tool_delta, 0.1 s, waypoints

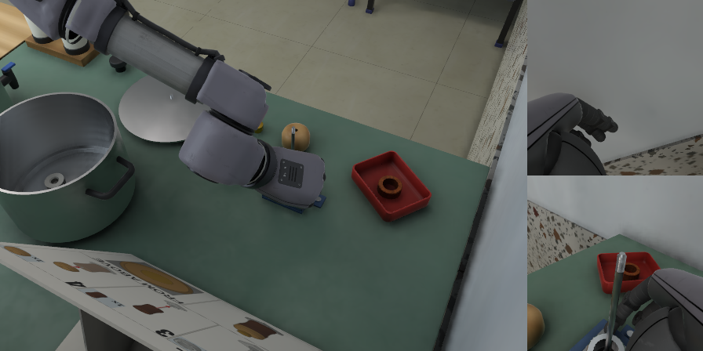R 37 607 485, -2 89 46, 99 7 -10, 25, tips 16 16 125, 22 68 126, 5 45 63, -12 43 56, -28 40 51. L 339 440 751, 0 100 0, -99 0 15, 96, tips 15 12 123, 26 -105 124, 5 -106 125, -16 -106 122, -40 -102 103. Base. Camera 644, -2 78 63, 100 2 0

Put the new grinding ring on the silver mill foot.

R513497474500499500507t500495500i501509500m500499503r500499503l500499502 L500500500 B500500500
